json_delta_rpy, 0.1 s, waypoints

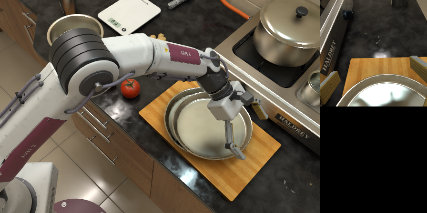R 180 -692 104, -45 -61 -65, -81 59 0, 144. Camera -162 -362 866, 51 -7 -86, -4 -100 6

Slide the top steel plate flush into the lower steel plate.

{"arm": {"position": {"x": 1.4, "y": 2.6, "z": -11.1}, "rotation": {"roll": 0.1, "pitch": -0.1, "yaw": -0.1}}}
